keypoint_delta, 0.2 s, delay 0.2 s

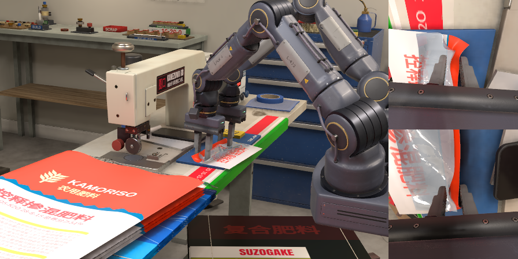R 109 564 1843, -4 100 2, -88 -4 47, 22. L 37 564 1711, -4 100 2, -88 -4 47, 22. Base. Camera 586, 1 28 96, 100 -2 0

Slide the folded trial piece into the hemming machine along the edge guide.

R500502500495500504504500499 L500502500503499497494500502 B500500500
